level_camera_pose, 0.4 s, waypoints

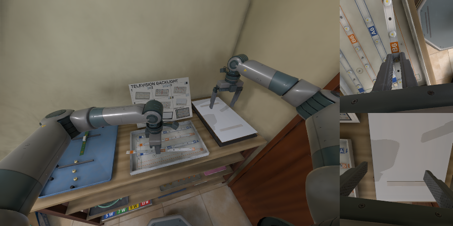R 327 436 570, 0 100 0, 99 0 14, 128. L -62 532 318, 0 100 0, 5 0 -100, 16. Base. Camera 609, 0 66 75, 100 0 0
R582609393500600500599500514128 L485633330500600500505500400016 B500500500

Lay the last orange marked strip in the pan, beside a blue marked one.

L497639328501600500525499403009
